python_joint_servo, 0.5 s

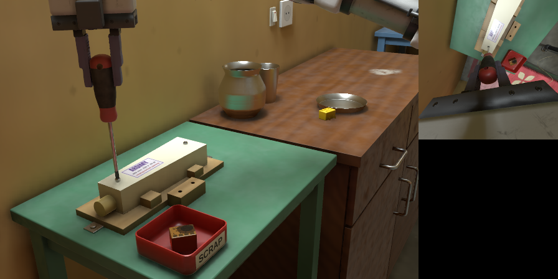R joints 1 110 -84 66 -75 104 -61, 745 333 1012, 0 0 -100, -79 -61 0, 31. Torso joints 536. Base. Camera 243 770 1179, 54 -75 -39, -82 -57 -3
arm.servo_j([0.025, 1.913, -1.460, 1.145, -1.303, 1.809, -1.060])
arm.gripper.move(0.031)
torso.move(0.536)
base.move(0.000, 0.000, 0.000)

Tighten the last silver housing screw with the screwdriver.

arm.servo_j([0.026, 1.943, -1.523, 1.130, -1.251, 1.771, 0.118])
arm.gripper.move(0.021)
torso.move(0.535)
